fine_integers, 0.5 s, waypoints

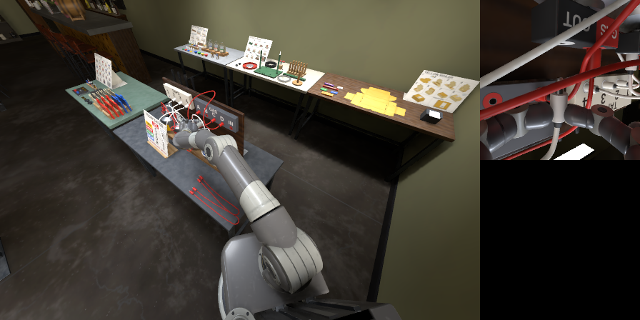R 976 284 1048, 96 -16 -23, 17 99 2, 9, tips 0 -19 158, 30 94 177, 0 14 160, -30 95 176. Base. Camera 15 142 1728, 62 -12 -77, -19 -98 0
97581,28358,104806,1645,17930,-1034,930,0,-1874,15782,3034,9385,17669,0,1386,15995,-3034,9466,17626,0,0,0

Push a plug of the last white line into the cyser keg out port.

97617,28290,104890,1677,17934,-1005,0,0,-1273,15482,3034,9402,17630,0,284,15295,-3034,9321,17725,0,0,4
